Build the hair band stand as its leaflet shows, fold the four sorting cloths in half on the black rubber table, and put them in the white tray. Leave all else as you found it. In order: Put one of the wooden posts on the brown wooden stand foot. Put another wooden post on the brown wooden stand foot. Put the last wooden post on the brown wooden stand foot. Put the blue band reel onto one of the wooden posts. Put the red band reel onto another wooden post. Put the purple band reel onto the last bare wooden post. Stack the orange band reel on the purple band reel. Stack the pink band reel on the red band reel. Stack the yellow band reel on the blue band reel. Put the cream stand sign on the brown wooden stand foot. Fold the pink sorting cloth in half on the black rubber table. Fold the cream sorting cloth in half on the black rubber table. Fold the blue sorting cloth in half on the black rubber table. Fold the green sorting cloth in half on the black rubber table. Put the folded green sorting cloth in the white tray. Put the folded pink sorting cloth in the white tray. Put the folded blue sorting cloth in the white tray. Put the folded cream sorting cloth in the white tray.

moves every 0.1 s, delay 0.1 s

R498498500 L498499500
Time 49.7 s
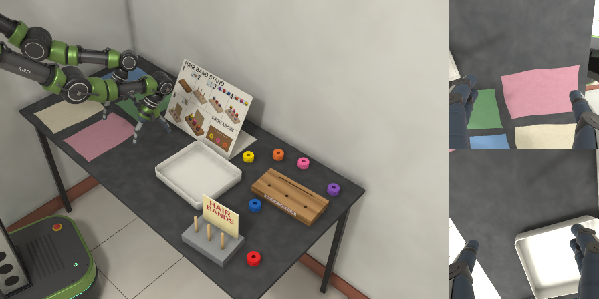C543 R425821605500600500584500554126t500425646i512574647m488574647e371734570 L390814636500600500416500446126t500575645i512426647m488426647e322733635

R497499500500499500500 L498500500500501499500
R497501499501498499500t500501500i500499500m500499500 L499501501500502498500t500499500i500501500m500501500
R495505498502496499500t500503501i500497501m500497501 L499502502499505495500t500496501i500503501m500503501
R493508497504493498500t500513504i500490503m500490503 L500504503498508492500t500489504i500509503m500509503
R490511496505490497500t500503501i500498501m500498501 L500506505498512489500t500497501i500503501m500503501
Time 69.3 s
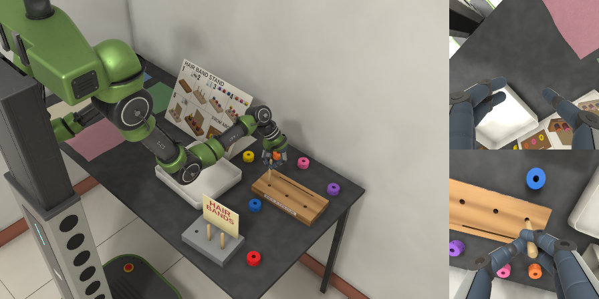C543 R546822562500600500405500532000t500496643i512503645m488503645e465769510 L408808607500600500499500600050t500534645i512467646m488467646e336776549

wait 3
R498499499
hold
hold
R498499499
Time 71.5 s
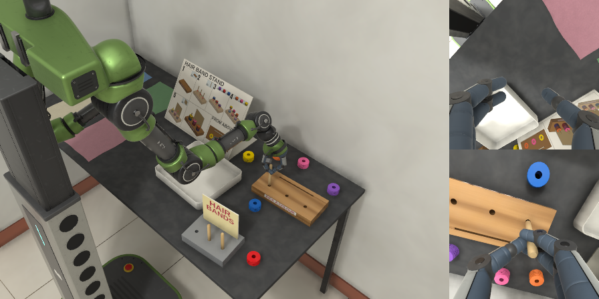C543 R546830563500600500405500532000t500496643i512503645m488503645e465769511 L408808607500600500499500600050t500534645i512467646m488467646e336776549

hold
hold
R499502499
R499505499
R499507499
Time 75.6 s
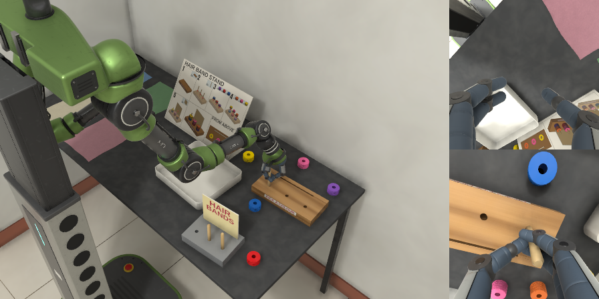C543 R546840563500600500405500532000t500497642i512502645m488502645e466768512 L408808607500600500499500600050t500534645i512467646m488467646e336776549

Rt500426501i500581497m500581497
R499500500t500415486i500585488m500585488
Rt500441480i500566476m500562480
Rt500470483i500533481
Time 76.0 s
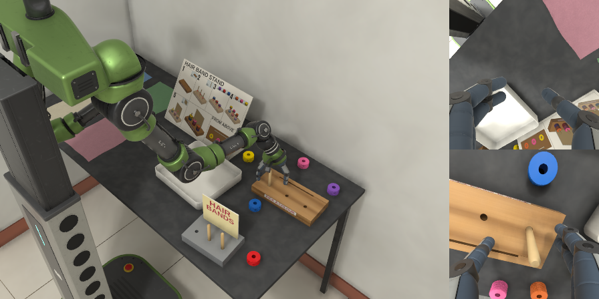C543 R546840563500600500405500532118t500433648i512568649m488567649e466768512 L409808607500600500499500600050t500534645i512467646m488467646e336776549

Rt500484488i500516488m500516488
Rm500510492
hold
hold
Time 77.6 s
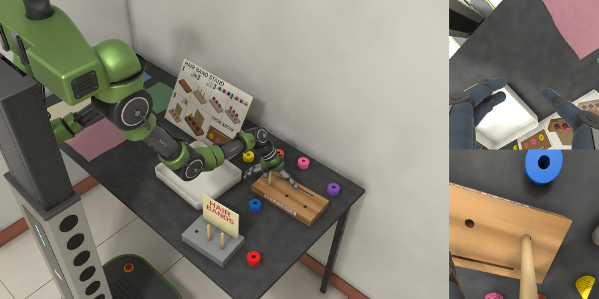C543 R545849563500600500405500532126t500397627i512602629m488602629e467768513 L408808607500600500499500600050t500534645i512467646m488467646e336776549

hold
hold
R499499500
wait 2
R499501500
R499503499
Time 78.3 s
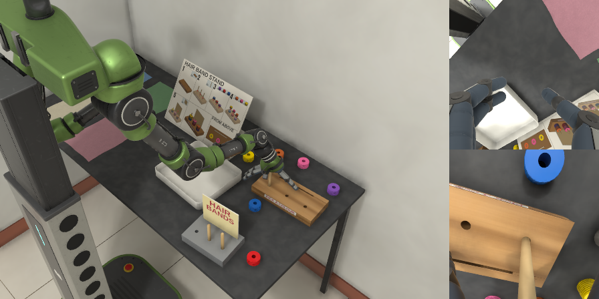C543 R545850563500600500405500532126t500397627i512602629m488602629e467767513 L408808607500600500499500600050t500534645i512467646m488467646e336776549

R499505499
R499505499
hold
hold
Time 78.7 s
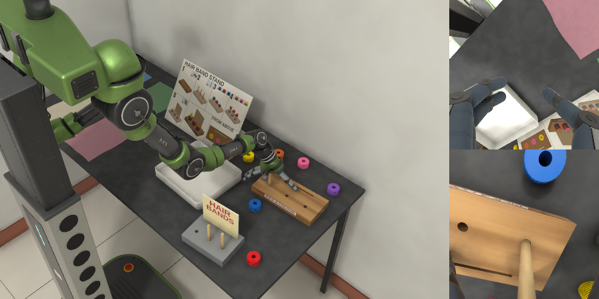C543 R544852563500600500405500532126t500397627i512602629m488602629e468767514 L408808607500600500499500600050t500534645i512467646m488467646e336776549

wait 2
R499501499
R499503499
R500504499
R500504500
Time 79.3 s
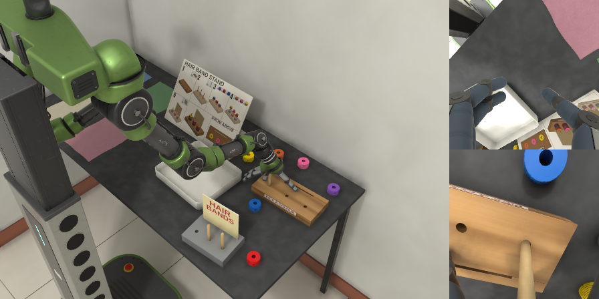C543 R544853563500600500405500532126t500397627i512602629m488602629e468767514 L408808607500600500499500600050t500534645i512467646m488467646e336776549

hold
R499502499500501500500
hold
hold
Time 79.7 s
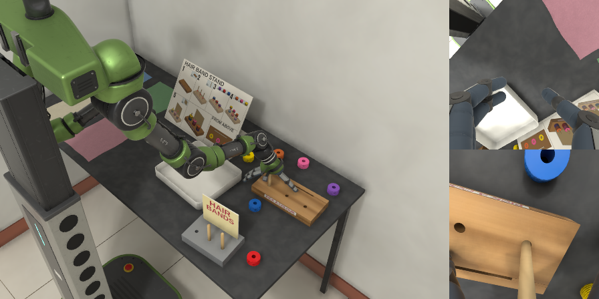C543 R545853563500600500405500532126t500397627i512602629m488602629e469766514 L408808607500600500499500600050t500534645i512467646m488467646e336776549

R499501499500500500500
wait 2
R498503498
R498504498
R498505498
R498506498
hold
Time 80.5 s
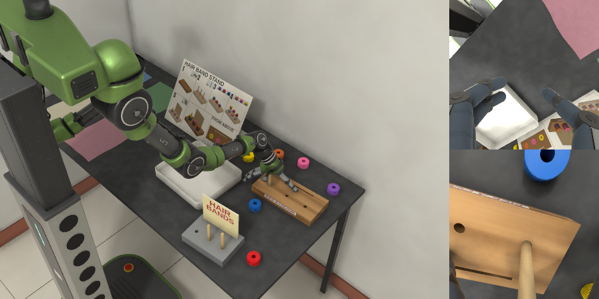C543 R545854563500600500405500533126t500397627i512602629m488602629e469766514 L408808607500600500499500600050t500534645i512467646m488467646e336776549

hold
hold
R498507498
R498509498
R498510498
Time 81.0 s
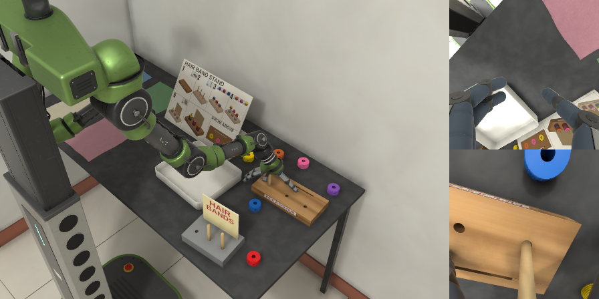C543 R545854563501600500405501533126t500397627i512602629m488602629e469766515 L408808607500600500499500600050t500534645i512467646m488467646e336776549

R498512498
hold
hold
hold
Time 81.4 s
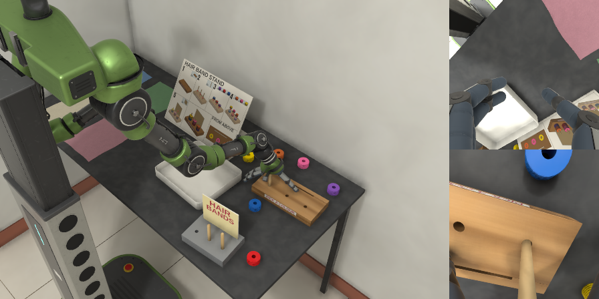C543 R545854564501600501405501533126t500397627i512602629m488602629e470766515 L408808607500600500499500600050t500534645i512467646m488467646e336776549

hold
R496504496t500504502i500497502m500496502
R496496496t500503502i500498502m500498502
R497488497t500506505i500495504m500495504
R498480498t500508506i500494504m500495504
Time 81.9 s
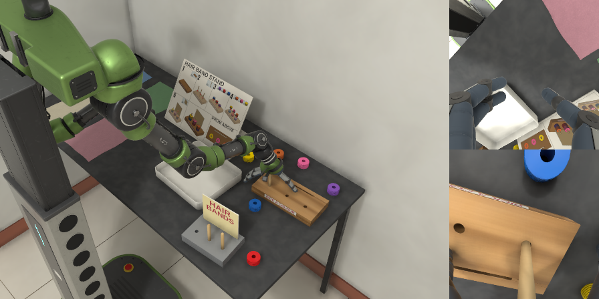C543 R545853563501600500405500533126t500399628i512600630m488600630e469766515 L408808607500600500499500600050t500534645i512467646m488467646e336776549

R499474499t500511508i500491506m500491506
R498471499t500508505i500494504m500494504
R498471499t500498498i500500499m500500499
R499474499t500502501i500499499m500499499
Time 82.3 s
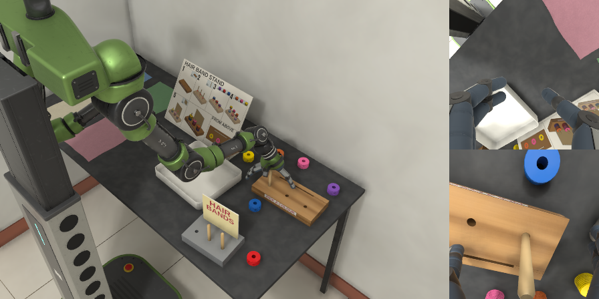C543 R545846563500600500405500533126t500409636i512592636m488592636e466768512 L408808607500600500499500600050t500534645i512467646m488467646e336776549

R499481499i500499499
R500489500i500496502m500497502
Rt500504503i500499501m500499501
Rt500509505i500495503m500495503
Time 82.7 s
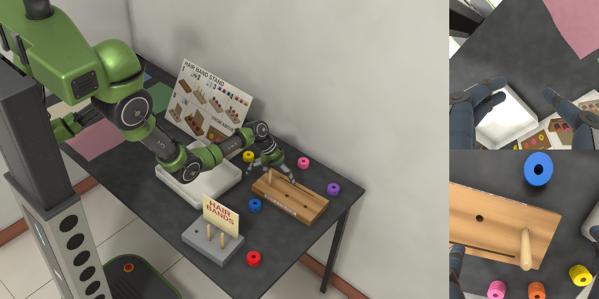C543 R545841563500600500405500533126t500410636i512590636m488591635e465769511 L408808607500600500499500600050t500534645i512467646m488467646e336776549

Rt500502501i500500501m500498501
Rt500498499i500498502m500498502
Rt500495497
Rt500497498 L499500499
